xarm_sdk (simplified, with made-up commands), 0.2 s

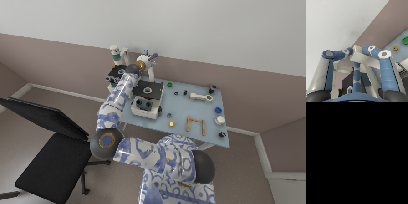R 620 310 313, 94 -9 -32, -33 -14 -93, 27, tips 0 -19 145, 19 11 145, -20 12 145. Base. Camera 10 165 717, 55 11 -83, 19 -98 0
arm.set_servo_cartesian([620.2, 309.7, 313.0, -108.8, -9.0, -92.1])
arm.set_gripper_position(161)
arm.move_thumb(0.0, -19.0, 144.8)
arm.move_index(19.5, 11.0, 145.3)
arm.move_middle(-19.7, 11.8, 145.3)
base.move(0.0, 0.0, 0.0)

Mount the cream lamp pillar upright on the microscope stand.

arm.set_servo_cartesian([613.2, 305.7, 311.3, -106.2, -6.9, -92.5])
arm.set_gripper_position(70)
arm.move_thumb(0.0, -13.7, 142.7)
arm.move_index(-13.7, 3.3, 125.4)
arm.move_middle(13.1, 3.6, 126.2)
base.move(0.1, 0.0, 0.0)
